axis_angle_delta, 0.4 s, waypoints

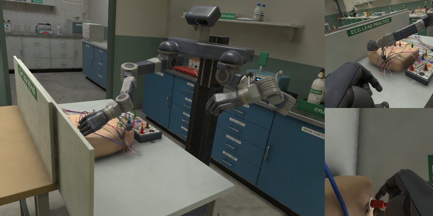R 777 -75 101, 48 -58 -66, 85 51 17, 5, tips 9 35 122, 15 65 126, 7 45 62, -10 43 56, -22 42 51. L 416 324 259, -18 -50 -85, -75 63 -21, 11, tips 15 -28 125, 15 -65 126, 7 -43 74, -10 -41 66, -21 -39 60. Base. Camera 1309 773 590, -74 -59 -33, -65 76 10

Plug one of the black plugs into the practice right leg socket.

right position: 0.0 0.0 0.0; gripper: 1.0; thumb: 0.4 -0.5 0.2; index: -0.1 0.0 0.0; middle: 0.0 -0.1 0.8; ring: 0.0 -0.2 0.5; little: 0.0 -0.3 0.4
left position: 0.0 0.0 0.0; gripper: 1.1; thumb: 0.0 -0.1 0.0; index: 0.0 0.0 0.0; middle: 0.0 0.0 0.0; ring: 0.0 0.0 0.0; little: -0.1 0.0 0.0
base: 0.0 0.0 0.0
